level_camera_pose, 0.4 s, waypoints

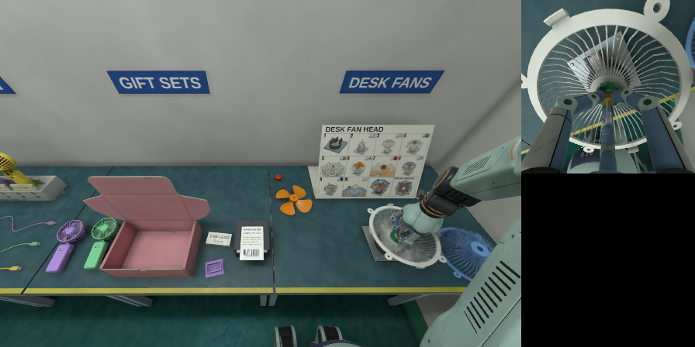R 465 601 278, 0 100 0, 54 0 -84, 12, tips 0 -13 146, 12 7 146, -13 7 146. Base. Camera 708, 0 74 67, 100 0 0
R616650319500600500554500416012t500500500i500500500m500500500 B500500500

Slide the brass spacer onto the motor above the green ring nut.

R616650319500600500554500416026t500493500i505504500m495503500
